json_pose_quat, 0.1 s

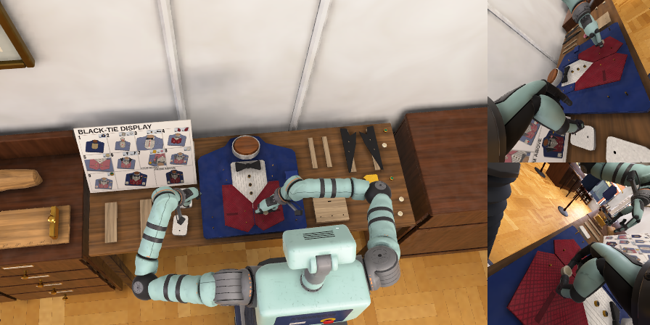R 361 73 914, 0 4 -100, -10 99 4, 7, tips 15 25 90, 15 52 92, 5 37 54. L 398 342 1001, 0 0 -100, -61 79 0, 21, tips 13 -16 105, 13 -62 106, 6 -36 62. Base. Camera -231 279 2761, 40 -7 -91, -11 -99 3
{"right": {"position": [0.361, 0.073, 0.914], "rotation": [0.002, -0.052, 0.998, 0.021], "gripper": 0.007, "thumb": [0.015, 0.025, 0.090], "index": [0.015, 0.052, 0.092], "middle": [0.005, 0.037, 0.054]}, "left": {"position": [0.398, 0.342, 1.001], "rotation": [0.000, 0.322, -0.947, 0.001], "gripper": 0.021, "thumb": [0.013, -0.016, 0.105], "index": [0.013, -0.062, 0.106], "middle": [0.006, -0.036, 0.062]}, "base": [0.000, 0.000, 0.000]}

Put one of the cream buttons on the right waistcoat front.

{"right": {"position": [0.349, 0.107, 0.912], "rotation": [0.000, -0.088, 0.996, 0.022], "gripper": 0.000, "thumb": [0.015, 0.027, 0.089], "index": [0.015, 0.048, 0.090], "middle": [0.005, 0.037, 0.055]}, "left": {"position": [0.398, 0.341, 1.001], "thumb": [0.012, -0.016, 0.105]}}
